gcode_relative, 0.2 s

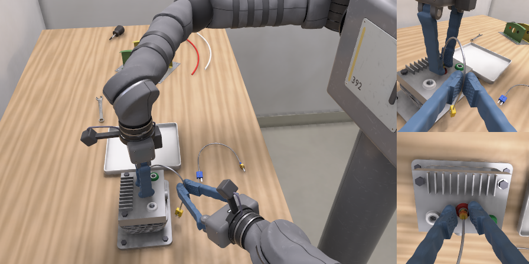R 582 -42 93, 0 0 -100, 5 -100 0, 18. L 503 19 126, 43 -87 -24, -90 -44 -1, 0. Camera 610 531 731, -19 -73 -65, -97 26 0

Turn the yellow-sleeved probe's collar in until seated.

T1 G91 G1 X0.0 Y0.0 Z0.2 A0.0 B0.0 C22.5 S17.5
T2 G91 G1 X0.0 Y0.0 Z0.0 A0.0 B0.0 C0.0 S0.0
